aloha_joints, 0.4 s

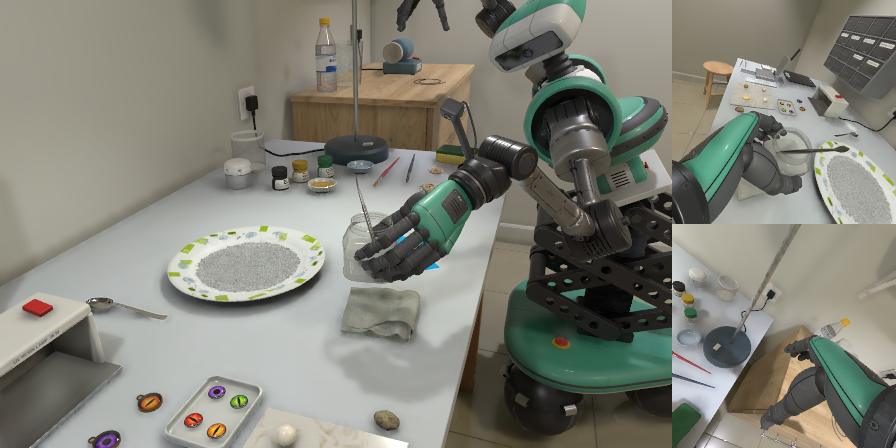R joints 158 11 -68 77 -93 112 -115, 521 28 323, 0 0 -100, 100 0 0, 96, tips 15 -12 123, 21 106 124, 4 106 125, -13 107 122, -28 104 102. L joints 4 56 80 87 46 -66 66, 402 825 100, 82 10 -56, 12 -99 -1, 67, tips 15 -6 124, 21 -89 126, 4 -89 125, -13 -88 122, -28 -85 109. Torso joints 16. Camera 210 1420 414, 35 -84 -42, -93 -37 -3
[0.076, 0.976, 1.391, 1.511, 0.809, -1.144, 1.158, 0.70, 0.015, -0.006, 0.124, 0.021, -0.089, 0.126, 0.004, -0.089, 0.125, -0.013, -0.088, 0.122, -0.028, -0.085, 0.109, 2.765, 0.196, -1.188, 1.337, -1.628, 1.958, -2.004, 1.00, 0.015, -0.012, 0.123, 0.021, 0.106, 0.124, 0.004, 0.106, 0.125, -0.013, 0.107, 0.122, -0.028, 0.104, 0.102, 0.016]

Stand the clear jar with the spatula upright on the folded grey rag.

[0.060, 0.950, 1.402, 1.443, 0.816, -1.078, 1.109, 0.55, 0.016, -0.024, 0.123, 0.021, -0.078, 0.125, 0.004, -0.085, 0.125, -0.013, -0.086, 0.122, -0.028, -0.085, 0.109, 2.765, 0.197, -1.188, 1.339, -1.628, 1.958, -2.004, 1.00, 0.015, -0.012, 0.123, 0.021, 0.106, 0.124, 0.004, 0.106, 0.125, -0.013, 0.107, 0.122, -0.028, 0.104, 0.102, 0.016]
